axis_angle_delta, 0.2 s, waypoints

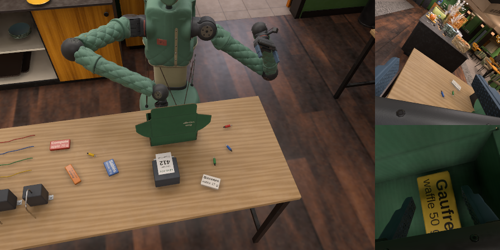R 833 5 48, 52 10 -85, 20 -98 0, 70. L 531 547 301, 99 14 -10, 17 -89 43, 110. Base. Camera 1783 81 1423, -58 3 -81, 0 100 4

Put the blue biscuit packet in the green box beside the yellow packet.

right position: -0.3 -1.1 5.1; rotation: 0.02 -0.65 0.76 0.6
left position: -0.1 0.0 0.0; rotation: 0.53 -0.85 -0.02 0.1
